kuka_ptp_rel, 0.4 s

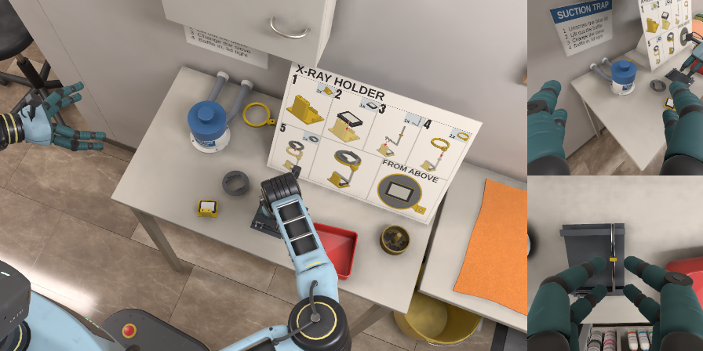R joints 100 45 -119 92 -89 63 -48, 535 -231 42, 13 1 -99, 8 -100 0, 18, tips 19 -17 131, 19 17 131, -19 17 131, -19 -17 131. L joints 45 99 -46 140 -108 21 -67, 472 207 255, 74 -52 -43, -58 -82 0, 112, tips 19 66 131, 19 -66 131, -19 -66 131, -19 66 131. Torso joints 723. Base. Camera 154 -375 1252, 34 18 -92, 46 -89 0

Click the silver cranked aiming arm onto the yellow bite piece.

R: PTP_REL {A1 -1.32, A2 -2.44, A3 0.79, A4 -4.61, A5 3.43, A6 3.10, A7 -3.07}
R: GRIP(18.4)
L: PTP_REL {A1 0.03, A2 0.13, A3 -0.02, A4 0.11, A5 -0.06, A6 -0.06, A7 0.11}
